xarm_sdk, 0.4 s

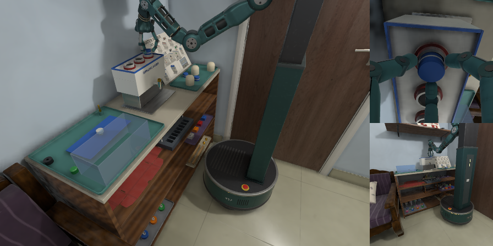R 601 142 1042, 0 0 -100, -91 40 0, 43, tips 0 -30 152, 26 15 152, -26 15 152. Base. Camera -75 1032 1362, 36 -71 -61, -90 -44 -2
arm.set_servo_cartesian([600.9, 142.2, 1042.1, -179.8, -0.1, -113.8])
arm.set_gripper_position(250)
arm.move_thumb(0.0, -30.3, 152.2)
arm.move_index(26.0, 15.0, 152.2)
arm.move_middle(-25.7, 14.9, 152.1)
base.move(0.0, 0.0, 0.0)

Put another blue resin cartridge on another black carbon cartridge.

arm.set_servo_cartesian([596.3, 111.9, 1074.4, -178.7, 0.2, -114.1])
arm.set_gripper_position(252)
arm.move_thumb(0.0, -30.0, 152.2)
arm.move_index(26.1, 14.9, 152.2)
arm.move_middle(-25.7, 14.7, 152.0)
